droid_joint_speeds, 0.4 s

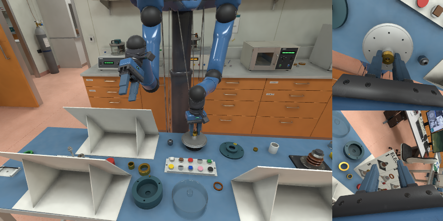R joints 15 18 130 0 -95 109, 586 -352 388, 77 -20 -61, 47 -46 75, 44. L joints -35 20 83 0 -103 -145, 470 -57 87, 0 0 -100, 1 -100 0, 27. Torso joints 793. Base. Camera 1147 -290 647, -85 11 -51, 15 99 -3

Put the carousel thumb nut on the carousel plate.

[0.00, 0.00, 0.00, 0.00, 0.00, 0.00, 0.54, 0.00, 0.00, 0.00, 0.00, 0.01, -0.83, 0.55, 0.000, 0.000, 0.000, 0.000]
